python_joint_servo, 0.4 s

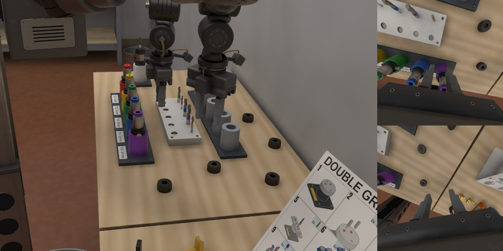R joints 114 56 -127 133 -68 -2 -47, 380 -362 261, 0 0 -100, 49 -87 0, 43. L joints 91 -14 -113 99 -67 -3 11, 368 -66 174, 0 0 -100, -20 -98 0, 28. Torso joints 933. Base. Camera -64 -1193 738, 38 80 -47, 92 -40 6
right.servo_j([1.984, 0.979, -2.225, 2.322, -1.193, -0.038, -0.819])
right.gripper.move(0.043)
left.servo_j([1.586, -0.249, -1.967, 1.733, -1.175, -0.045, 0.197])
left.gripper.move(0.028)
torso.move(0.933)
base.move(0.000, 0.000, 0.000)

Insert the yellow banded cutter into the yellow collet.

right.servo_j([1.987, 0.979, -2.224, 2.322, -1.195, -0.033, -0.819])
left.servo_j([1.550, -0.198, -2.091, 1.391, -1.060, 0.068, -0.159])
torso.move(0.932)
